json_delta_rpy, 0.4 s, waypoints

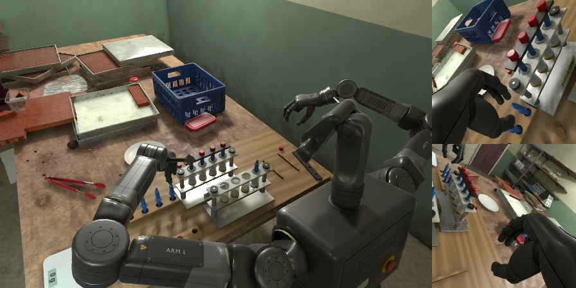R 501 -293 272, 23 25 -94, 63 70 34, 35, tips 15 21 125, 23 72 125, 6 72 125, -10 40 66, -21 39 60. L 542 233 196, 4 -4 -100, -83 55 -5, 25, tips 14 -27 124, 24 -67 125, 6 -67 125, -10 -40 66, -21 -39 59. Base. Camera -122 467 886, 66 -42 -62, -53 -85 1

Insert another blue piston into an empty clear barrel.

{"right": {"position": {"x": 0.0, "y": 0.3, "z": -0.3}, "thumb": {"thumb_x": -0.1, "thumb_y": 0.1, "thumb_z": 0.0}, "index": {"index_x": 0.0, "index_y": 0.2, "index_z": 0.0}, "middle": {"middle_x": 0.5, "middle_y": 0.5, "middle_z": 0.1}, "ring": {"ring_x": 0.0, "ring_y": 0.0, "ring_z": 0.1}, "little": {"little_x": 0.3, "little_y": 0.1, "little_z": -0.3}}, "left": {"position": {"x": 35.4, "y": 98.9, "z": -64.0}, "rotation": {"roll": 0.8, "pitch": -0.1, "yaw": -0.6}, "thumb": {"thumb_x": 0.1, "thumb_y": -0.1, "thumb_z": 0.1}, "index": {"index_x": 0.0, "index_y": 0.0, "index_z": 0.1}, "middle": {"middle_x": -0.1, "middle_y": 0.4, "middle_z": -0.5}, "ring": {"ring_x": 0.0, "ring_y": 0.0, "ring_z": 0.2}, "little": {"little_x": 0.4, "little_y": 0.0, "little_z": 0.0}}, "base": {"forward": 0.0, "left": -0.1, "turn_left": 0.0}}
